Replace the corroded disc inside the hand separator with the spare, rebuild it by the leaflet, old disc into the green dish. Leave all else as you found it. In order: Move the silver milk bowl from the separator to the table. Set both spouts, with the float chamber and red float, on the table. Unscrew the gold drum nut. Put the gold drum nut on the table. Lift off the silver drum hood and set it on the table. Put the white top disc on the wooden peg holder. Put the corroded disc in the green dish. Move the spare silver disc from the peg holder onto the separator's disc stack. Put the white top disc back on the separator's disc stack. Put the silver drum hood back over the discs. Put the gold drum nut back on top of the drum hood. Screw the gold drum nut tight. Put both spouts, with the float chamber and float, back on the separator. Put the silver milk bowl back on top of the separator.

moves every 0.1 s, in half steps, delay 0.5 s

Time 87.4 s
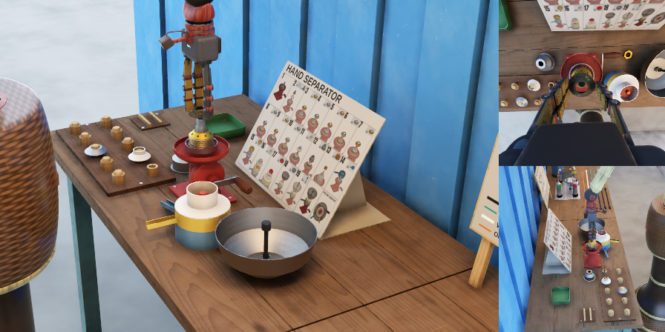C526 R475680694500600500548500412056e424528656

R500494509
R502490523
R504486551503500499500
R506486574
R510494594504500497500
R509508605504500497500
R508526606506500496500
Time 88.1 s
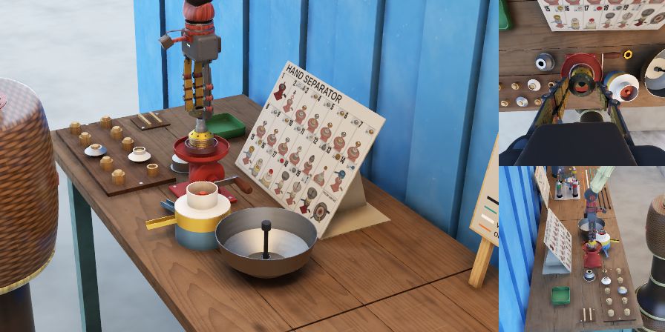C526 R476679696500600500548500412056e424528657

R508540602509500495500
R508550597509500495500
R509552596509500495500
R508554597509500495500
R508556597509500495500
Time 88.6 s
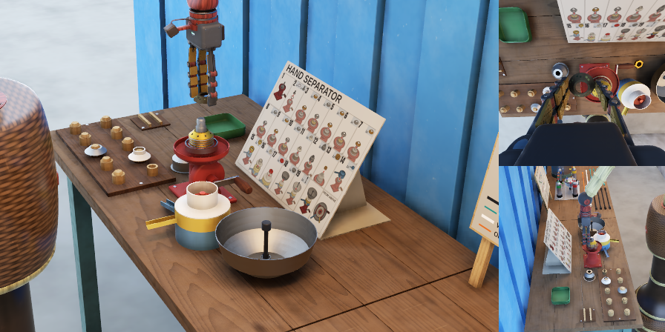C526 R478680718501600501548500412056e424535669

R508556597507500495500
R509556596507500495500
R509554596509500495500
R509554596509500495500
R509554596509500495500
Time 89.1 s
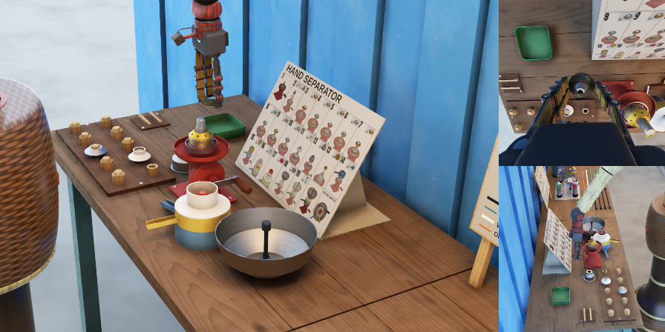C526 R481695747505600507548504412056e427554683

R509554596507500495500
R508550588506500496500
R508542575506500496500
R506528552
R503516530
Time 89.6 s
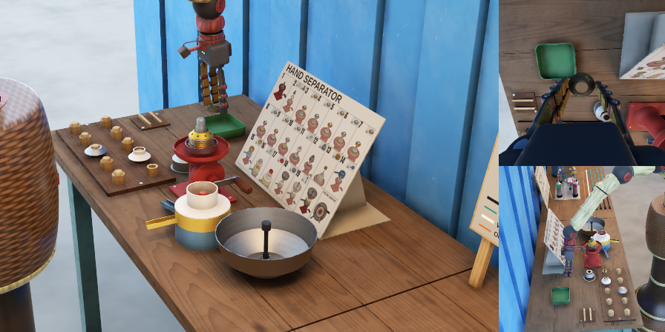C526 R483710772508599511548506413056e427578696

R501504512
hold
hold
hold
hold
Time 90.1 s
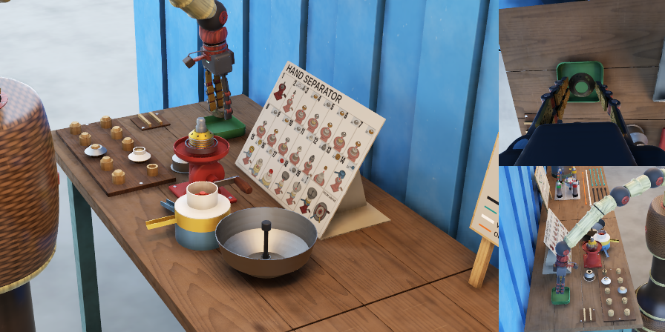C526 R485720789509599513548507413056e426602703

hold
R498494495
hold
hold
R493496488
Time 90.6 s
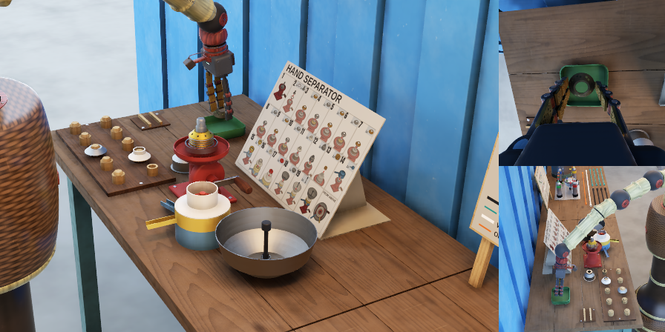C526 R485721790510599514548508413056e426603703

R486502482
R486516482
R488528488
R493536492
R495532496
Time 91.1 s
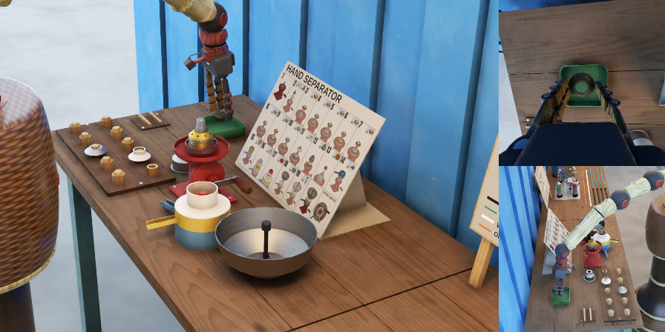C526 R485721790510599514548508413056e426602703

R498524495
R498516495
R498506495
hold
hold
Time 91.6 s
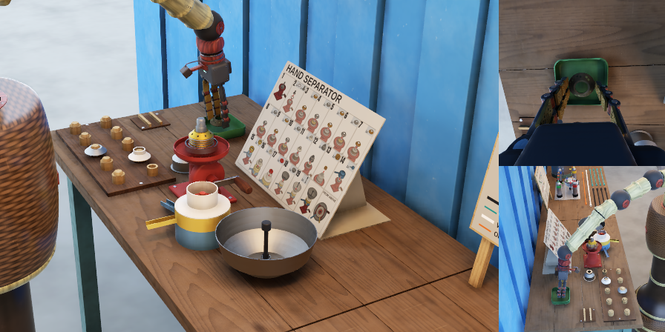C526 R483729788509599513548507413056e425606703

hold
R497496496501500498511
hold
hold
hold
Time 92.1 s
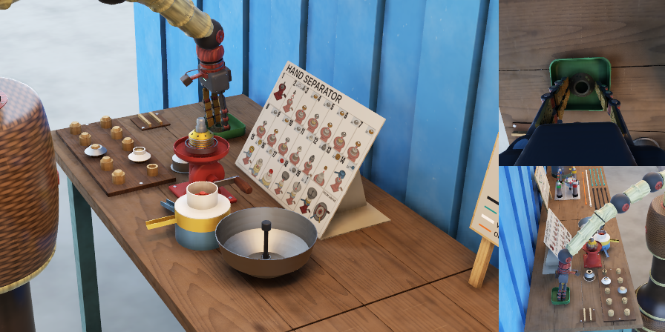C526 R483732788510599514548508413056e425609702

hold
hold
R498494495
hold
hold
hold
